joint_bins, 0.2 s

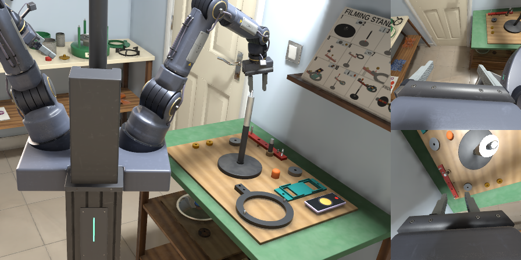R joints 33 7 -22 92 -13 54 126, 288 -605 1098, 9 -19 -98, -4 98 -20, 43. L joints 7 -14 -8 121 32 54 76, 371 204 1193, 46 -61 -64, -87 -45 -20, 110. Torso joints 586. Base. Camera -1337 -54 1717, 88 -17 -44, -14 -98 10

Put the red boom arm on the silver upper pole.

144 150 140 119 135 103 113 100 128 128 128 128 128 128 128 255 128 128 128 128
